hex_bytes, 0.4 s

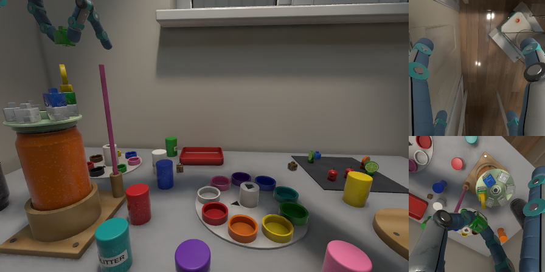R -197 -66 292, 1 100 -1, -97 1 23, 12, tips 0 -12 122, 84 0 118, 0 13 122, -83 0 119. L -406 -107 -40, 0 100 0, 74 0 67, 126, tips 0 73 123, 73 0 123, 0 -73 123, -73 0 123. Base. Head -42 16. Camera 233, 0 28 96, 100 0 0

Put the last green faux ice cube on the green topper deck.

975A379DC8027F3996FFF800800800800800800800800800800800800800800800800800800000800800800800800800800800800800800800800800800800800
